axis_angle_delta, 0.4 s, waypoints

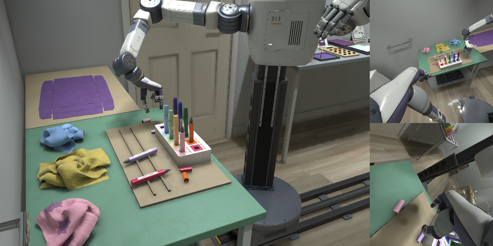R 249 -525 889, 29 19 -94, -67 74 -5, 33, tips 15 14 125, 15 80 125, 6 43 74, -10 41 66, -21 39 60. L 401 79 1253, -31 -16 -94, -60 80 6, 96, tips 15 12 123, 21 -106 124, 4 -106 125, -13 -107 122, -28 -104 102. Base. Camera 1503 -284 1456, -89 -8 -45, -9 100 0

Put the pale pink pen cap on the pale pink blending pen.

right position: -3.8 -4.6 -5.4; rotation: -0.66 0.72 0.22 20.2; gripper: 3.3; thumb: 0.0 -0.1 0.0; index: 0.0 0.1 0.1; middle: 0.0 0.0 0.0; little: 0.0 0.0 0.0
left position: 0.0 0.0 0.0
base: 0.0 0.0 0.0
